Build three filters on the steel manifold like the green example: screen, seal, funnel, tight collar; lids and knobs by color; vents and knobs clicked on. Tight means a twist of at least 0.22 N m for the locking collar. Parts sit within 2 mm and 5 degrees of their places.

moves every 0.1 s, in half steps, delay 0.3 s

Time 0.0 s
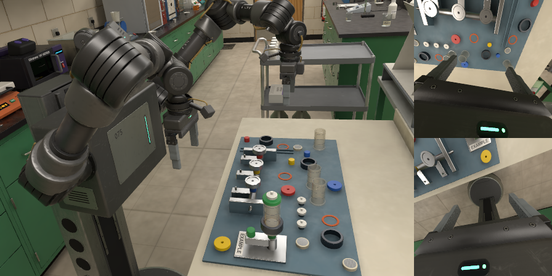C527 R476615448500600500466500406110e459536387 L560611525500600500534500594110e509540562

hold
R500496500 L500496500
R500488500e500490500 L500488500e500490500
R500478500e500478500 L500478500e500478500
R498468500e502466500 L500466500e500466502
R498458500e500458500 L498458500e500458500
R500448500e496452500 L498448500e498452498
R500444500e494450500 L500446500e496452496
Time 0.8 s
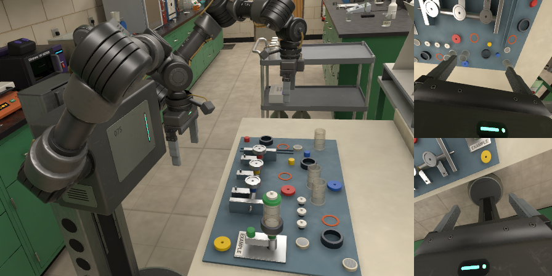C527 R476612448500600500466500406110e459534387 L560608525500600500534500594110e509538562

R500450500e496454500 L500450500e498454496
R500456500e500456500 L500456498e500456498
R500458500e502458500 L500458500e500456500
R500460500e502458500 L500458500e502458502
R500458500e500456500 L498456500e500458500
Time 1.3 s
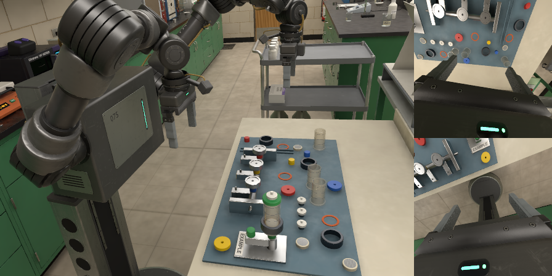C527 R476599448500600500466500406110e458522387 L560595525500600500534500594110e509526562

R498460500e500458500 L498458500e500458500
R498458500e500458500 L500458500e500458500
R500456500e500458500 L500456500e500458500
R500456500e500458500 L500458500e500458500
R500458500e500458500 L500458500e500458500
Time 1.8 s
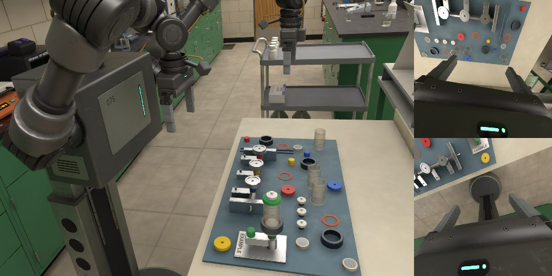C527 R476588449500600500466500406110e458511387 L560584525500600500534500594110e509515562

R500458498e500458500 L500458500e500458500
R500458498e500458500 L500458498e500458500
R500458500e500458500 L498458498e500458500
R500460500e502458500 L498460500e500458500
R500458500e500458500 L500458500e500458502
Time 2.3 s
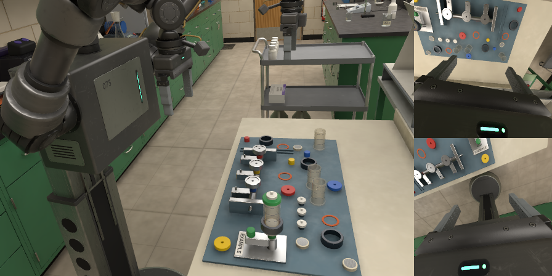C527 R476577448500600500466500406110e458500387 L560573525500600500534500594110e509504562

R498458500e500458500 L500458500e500458500
R498462500e502460500 L500462500e502460502
R500472500e508466500 L500472500e504464506
R500484500e506478500 L500484500e504478506
hold
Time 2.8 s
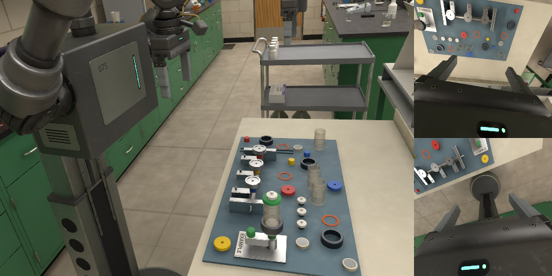C527 R476566448500600500466500406110e458489387 L560562525500600500534500594110e509493562

hold
hold
hold
hold
B500500499
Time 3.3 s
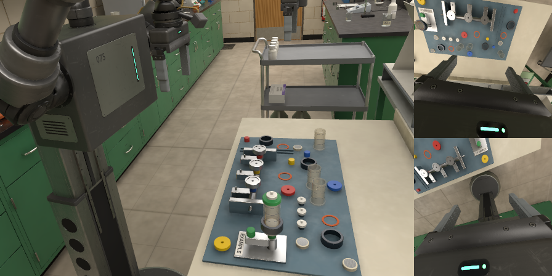C527 R476564449500600500466500406110e459484387 L560559525500600500534500594110e509489562

B500500491
B500500474
L500500496 B500500456
R498500492 L500498490 B500500445
B500500443
B500500448
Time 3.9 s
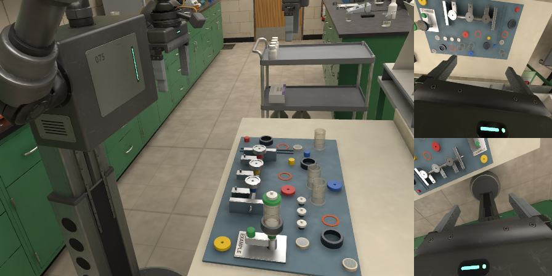C527 R475564447500600500463500407110e456484386 L561559521500600500537500593110e512489559

B500500461
B500500479
L500500510
R504500508 L502500510
R502500504
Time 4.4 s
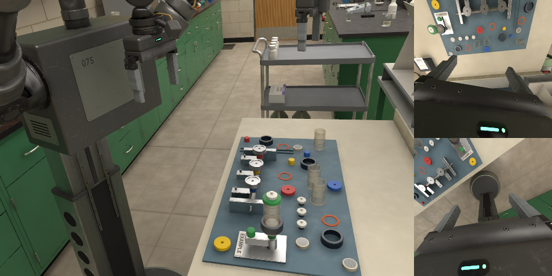C527 R466564433500600501446501416110e436484378 L565559489500600500554500584110e524489537

L500500498
hold
hold
hold
hold
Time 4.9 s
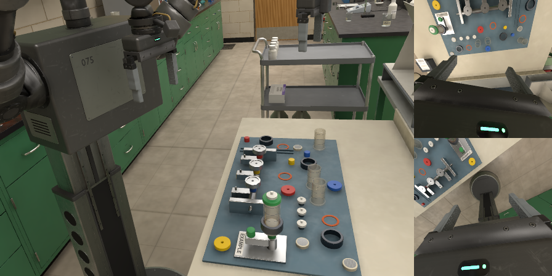C527 R466564433500600500445500416110e436484378 L566559489500600500555500584110e525489536

hold
hold
L498512504500502500460e500500506
L498528510500504500460e504508518
L500554522500508500460e515522534
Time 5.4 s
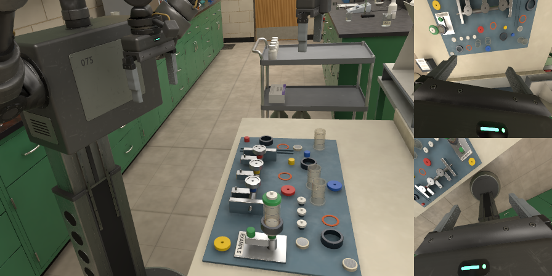C527 R466564433500600500445500416110e436484378 L565559489500600500555500584110e525489536

L501576534500510500460
L501590540500512500460
L501596542500512500471
L501598540500514500500
L499598538500514500500
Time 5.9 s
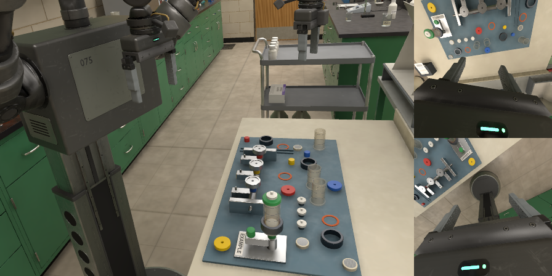C527 R466564433500600500445500416110e436484377 L565569493500600500559500581067e527493542

L499598540500514500500e529574547
L499596542500514500500e527578545
L501598542500512500500e523582544
L501598542498514500500e517576540
L499598540498514500500e513578540
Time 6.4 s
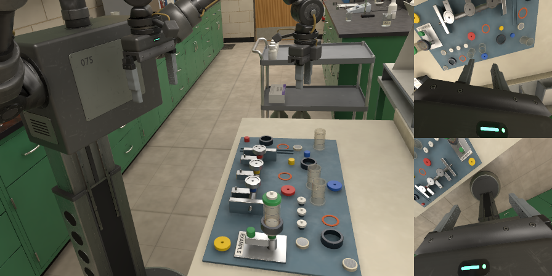C527 R466564433500600500445500416110e436484377 L565595503500600500568500573038e535508554

L499596540500514498500e511576532
L499596540500512498500e507576532
L501596540500512500500e503578534
L501598540500514500500e501576528
L501600542500514500500e497572528
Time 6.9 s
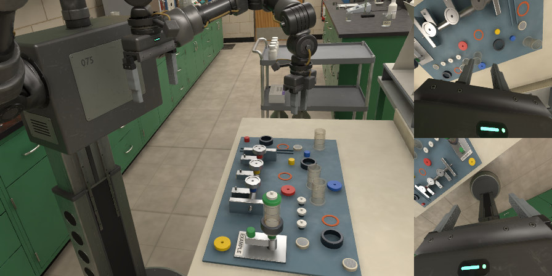C527 R466564433500600500445500416110e436484378 L565621514500600500577500564038e539529564

L501598540500514498500e495570526
L499598542500512498500e492566520
L499592538500512500500
L499590536500512500500
L499576528498510498500
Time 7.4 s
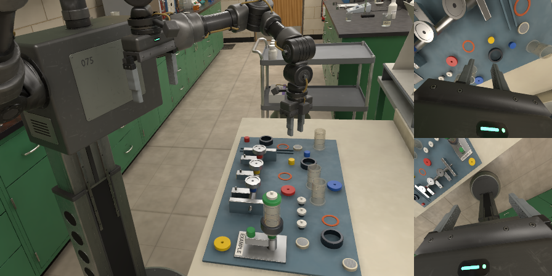C527 R466564433500600500445500416110e435484378 L566647525500600500584500554038e540548571

L498564522498508498500
L500542514
L500526506500502500500
L500510500
hold
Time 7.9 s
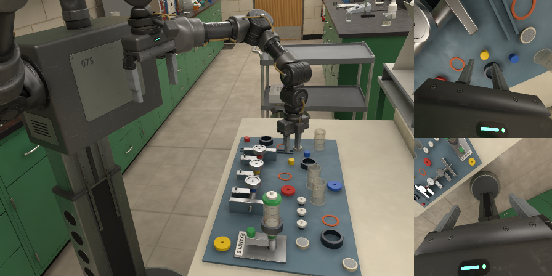C527 R466564433500600500445500416110e435485378 L565668533500600500589500546038e539560572

L500500500
hold
hold
hold
hold
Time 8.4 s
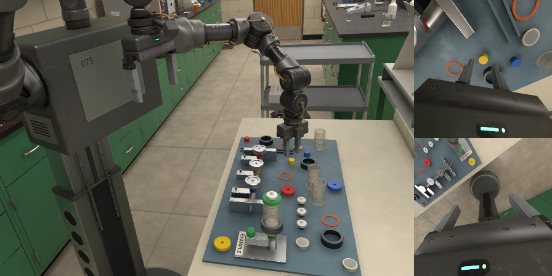C527 R466564433500600500445500416110e435485378 L565672534500600500589500545038e539561571

L500512500
L498524500
L498536500
L500538500e502528488
L500530500e500524492
L498520500
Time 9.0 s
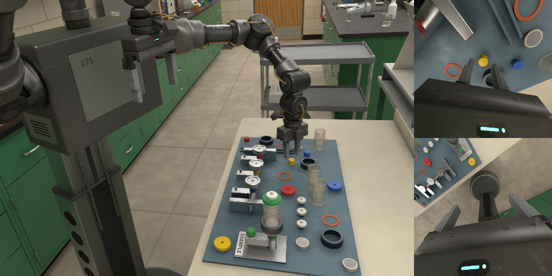C527 R466564433500600500445500416110e435485378 L565675534500600500589500545038e539563570

hold
hold
hold
hold
L500500500500500500474
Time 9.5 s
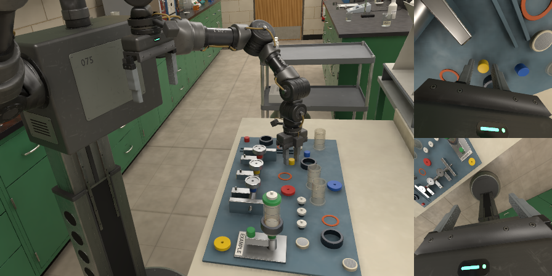C527 R466564433500600500445500416110e436484378 L565681534500600500589500545038e539568568

hold
hold
hold
hold
L500498500
L500486500
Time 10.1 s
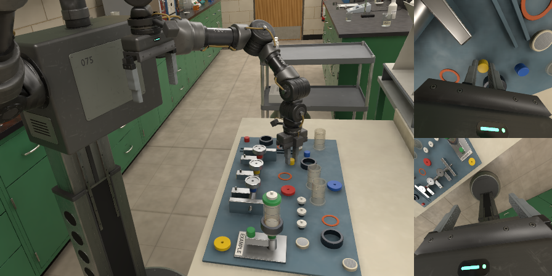C527 R466564433500600500445500416110e436484378 L565681534500600500589500545023e539567568

L498468498500502500500
L490442494500510500500
L480422490500520500500
L466420485500536500500
L452430477502550500500
L441446471502560500500
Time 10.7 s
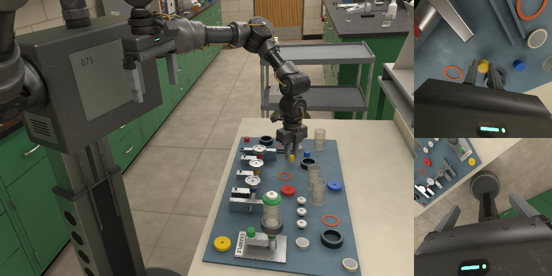C527 R466564433500600500445500416110e436484378 L565675533500600500590500543023e539564571

L435462467500566502500e502480498
L431474467500570502500e506482490
L429478467500572502500e508488486
L429480465500572502500
L429480465500572500500
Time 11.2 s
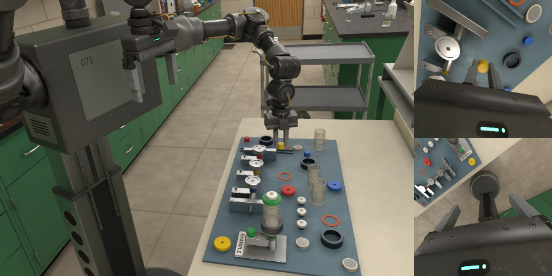C527 R466564433500600500445500416110e436484378 L552658527501600500600499499023e537556576

L429478465500572500500
L431480465500572500500
L431486465500572502500
L431496465500572502500e525500441
L435516469500566500500
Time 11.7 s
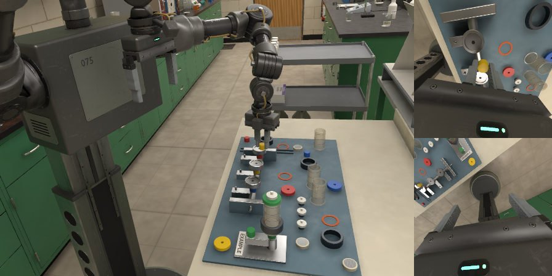C527 R466564433500600500445500416110e435484378 L534653519501600500579499439023e539554571

L443538473500558500500
L462554481500538500500
L480556490500520500500
L492544498500508500500
L498528500
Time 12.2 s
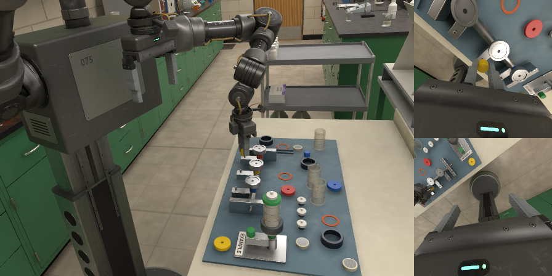C527 R466564433500600500445500416110e436484378 L518655510500600500530500405023e545557557

L498512500
hold
hold
hold
hold
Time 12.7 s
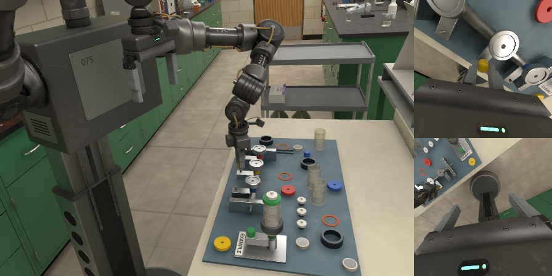C527 R466564433500600500445500416110e436484378 L515665509500600500521500402023e545566553

L500510500
L498520498
L498522498
L500516500
L498514500
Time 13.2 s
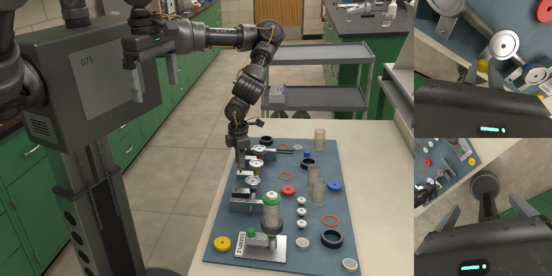C527 R466564433500600500445500416110e436484378 L515665509500600500521500402023e545566553

L498516500
L498514500
L498512500
L498516500
L498518500
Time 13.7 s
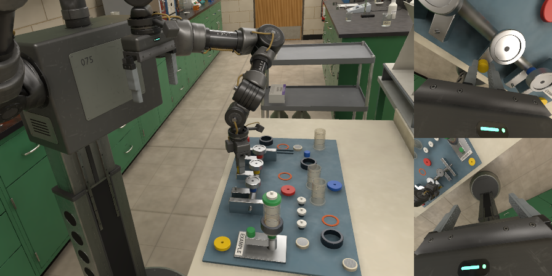C527 R466564433500600500445500416110e436484377 L515670509501600500521500402023e545570552

hold
hold
L498508500
L498500500
L498498500
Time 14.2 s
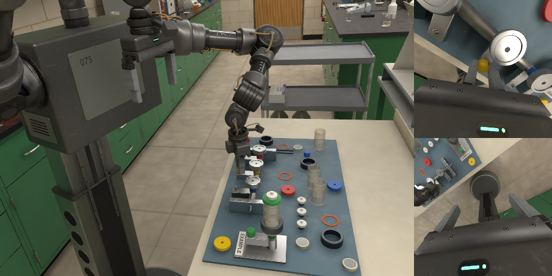C527 R466564433500600500445500416110e436484377 L515670509501600500521500402023e545570553

hold
hold
hold
hold
L498498498500500502515
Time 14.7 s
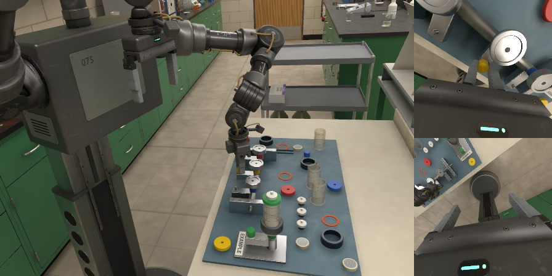C527 R466564433500600500445500416110e436484378 L515670509501600500521500402023e545570553

hold
hold
L500498500
L500486500
L500470504
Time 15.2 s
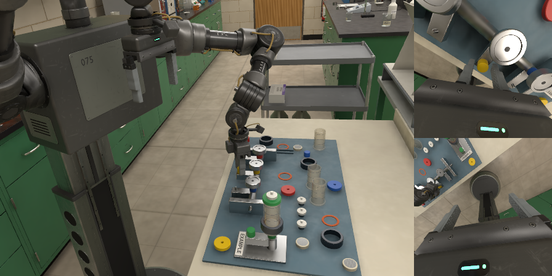C527 R466564433500600500445500416110e436484377 L514670509500600500521500402038e545570553

L502448516e500460520
L507434536e493446546
L511448564e474456587
L514476592e450476625
L516502606500500500500e431490635
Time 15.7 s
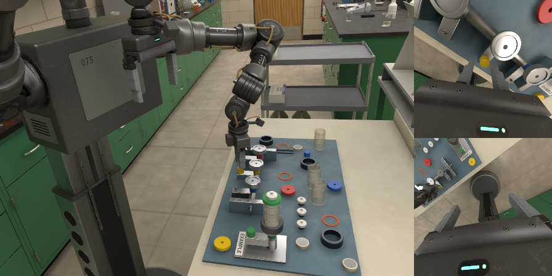C527 R466564433500600500445500416110e436484378 L515662511500600500521500402038e545565555

L518518610e421494630
L518524606e414498618
L518524604e408500604
L518524604
L518524606
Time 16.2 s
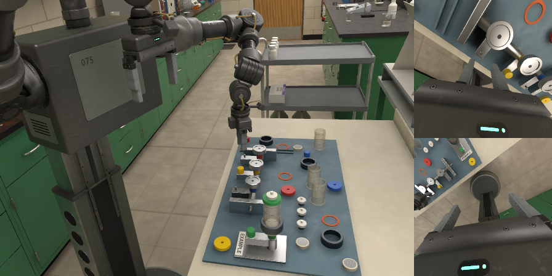C527 R466564434500600500445500416110e436484377 L519660535500600500521500402038e532559583

L518524606
L518524604
L518524602
L516522596e453492527
L514520582e462494523
